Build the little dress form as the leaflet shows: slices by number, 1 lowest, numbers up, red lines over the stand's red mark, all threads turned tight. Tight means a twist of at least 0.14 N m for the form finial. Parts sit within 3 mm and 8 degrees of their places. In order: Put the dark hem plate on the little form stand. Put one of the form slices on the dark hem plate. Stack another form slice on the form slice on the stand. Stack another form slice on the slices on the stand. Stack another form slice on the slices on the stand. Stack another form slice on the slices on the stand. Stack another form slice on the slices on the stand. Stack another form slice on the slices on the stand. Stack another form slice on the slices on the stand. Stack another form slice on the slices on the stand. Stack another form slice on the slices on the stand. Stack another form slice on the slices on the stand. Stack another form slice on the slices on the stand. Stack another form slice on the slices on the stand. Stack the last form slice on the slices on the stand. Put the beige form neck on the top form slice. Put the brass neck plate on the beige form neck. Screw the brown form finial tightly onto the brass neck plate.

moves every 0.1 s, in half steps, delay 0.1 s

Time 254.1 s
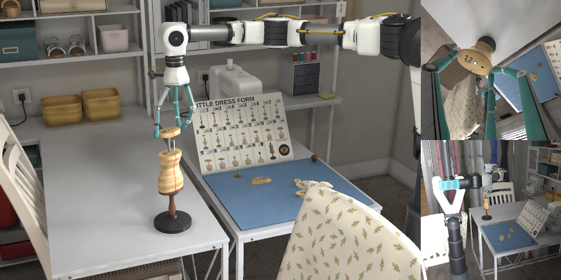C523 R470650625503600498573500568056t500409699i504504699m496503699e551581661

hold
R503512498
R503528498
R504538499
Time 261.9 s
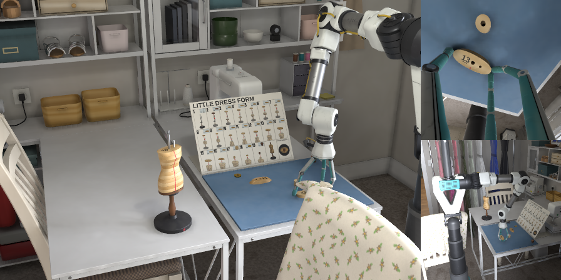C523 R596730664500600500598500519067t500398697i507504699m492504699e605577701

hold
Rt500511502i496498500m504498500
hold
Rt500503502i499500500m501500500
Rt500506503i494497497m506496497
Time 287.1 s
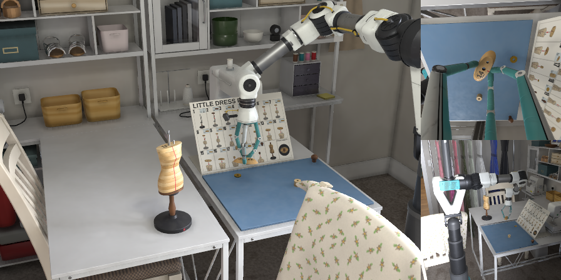C523 R526699678500600499527501596020t500460699i504502700m496502700e598576699

R415376402502588499500
R414376401502588499500e440518474
R414376401500588500500e432512468
R414376401500588500500
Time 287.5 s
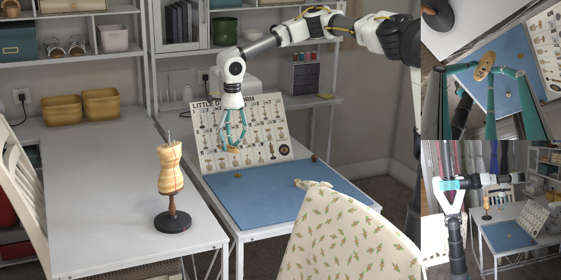C523 R511680663500600500569500572020t500460699i504502700m496502700e592579696

R414376401500588500500
R415376402502590499500
R413382399502590499500
R410388394500590500500
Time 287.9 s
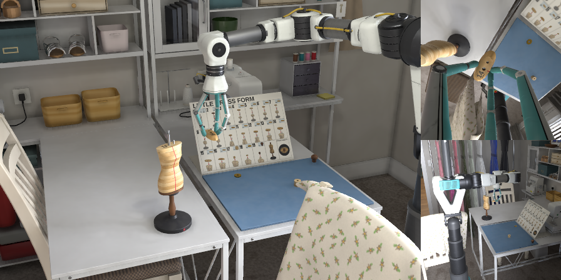C523 R499663649500600499593500537020t500460699i504502700m496502700e579580689

R405402387501592502500
R398416380501594502500e390488390
R395436375503594501500
R390454371502592499500
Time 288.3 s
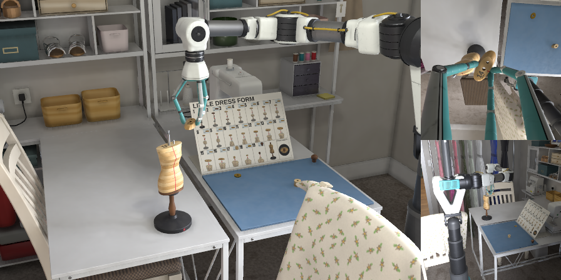C523 R481646630500600499598500481020t500460699i504502700m496502700e562580675

R395470375501586502500
R404484386501578502500
R423492407501562502500
R444496432501546502500
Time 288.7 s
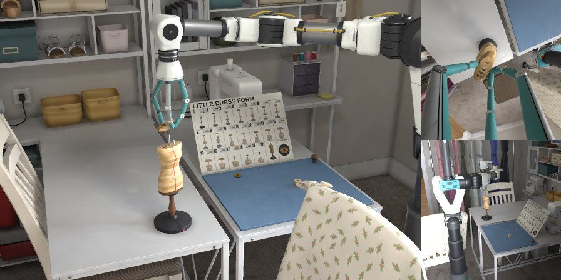C523 R464642611501600500579499438020t500460699i504502700m496502700e546578652

R467498457501530502500
R485498477
hold
hold
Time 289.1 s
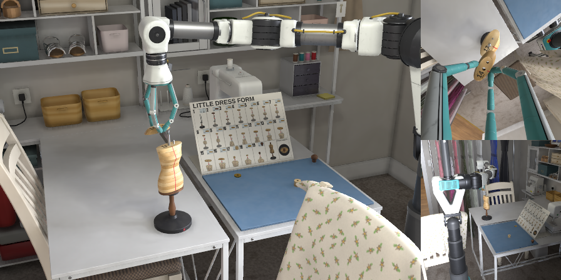C523 R458642603501600500567499426020t500460699i504502700m496502700e540576638

R504496499499500503500
hold
R504496499
hold
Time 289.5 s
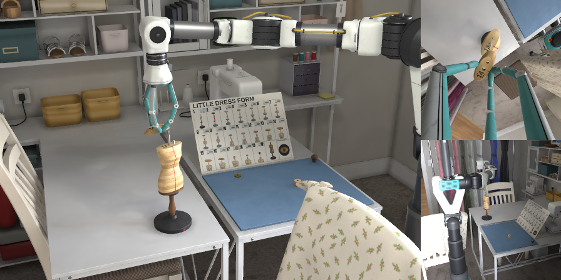C523 R457642603500600500567500426020t500460699i504502700m496502700e540577638

hold
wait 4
R514498515
R525502531499500498500t500507499i488494495m511494495
R538504551
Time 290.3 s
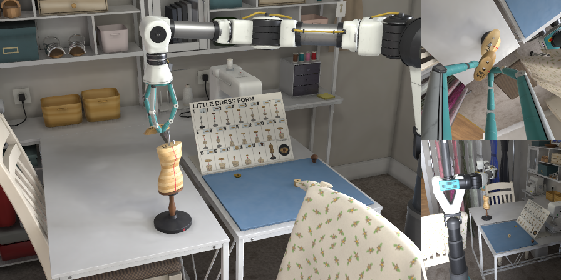C523 R457642604500600500567500426020t500460699i504502700m496502700e540577639

R544506560496500498500m512494495
R538512551
R528518536
R516520518
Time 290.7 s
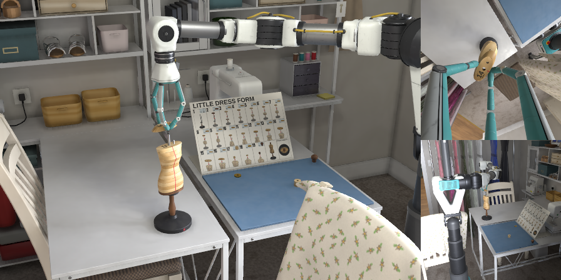C523 R463643612501600499567499426020t500460699i504502700m496502700e545578650

R509520506
R504518499
R504518499
R504518499
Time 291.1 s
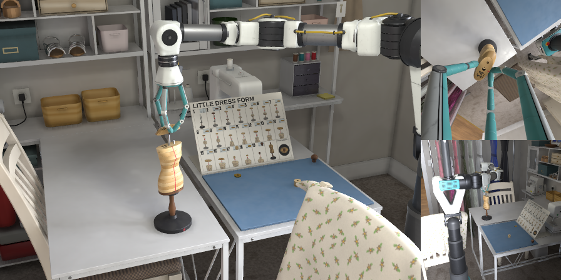C523 R465647615501600498567498426020t500460699i504502700m496502700e546580652

R503516498
R503510498
hold
hold
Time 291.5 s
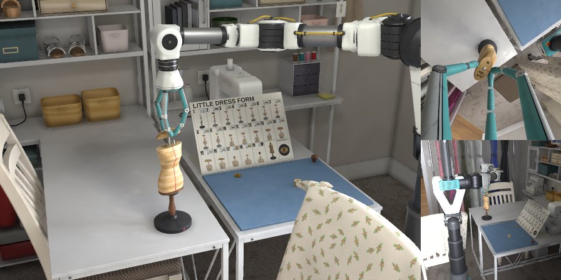C523 R465650615501600498567498426020t500460699i504502700m496502700e546581652

hold
R503510498
R504522499
R504534499
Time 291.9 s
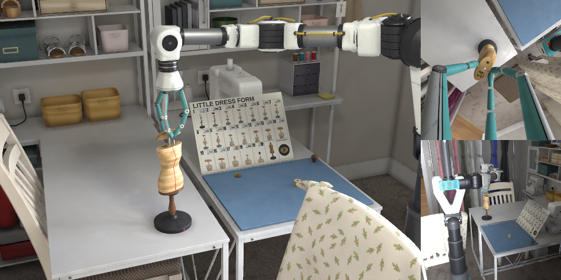C523 R465651615501600498567498426020t500460699i504502700m496502700e546582652

R503536498
R503534498
R503528498
R503518498
